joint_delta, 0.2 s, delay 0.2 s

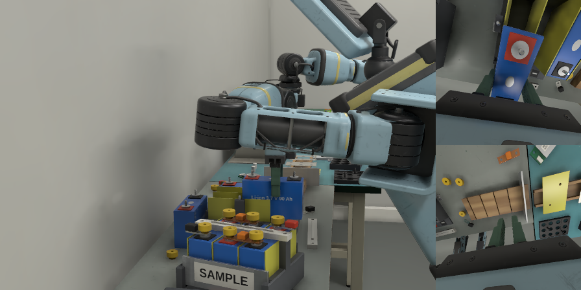R joints 153 72 -108 109 -77 97 27, 457 -399 200, 0 0 -100, 18 -98 0, 16. L joints 129 23 -89 123 97 -89 111, 370 47 130, 0 0 -100, 18 -98 0, 51. Torso joints 329. Base. Camera -34 1432 511, 37 -91 -18, -93 -37 -2

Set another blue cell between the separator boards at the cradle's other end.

R500501500501500500500500 L463499467507444520507490 B500500500
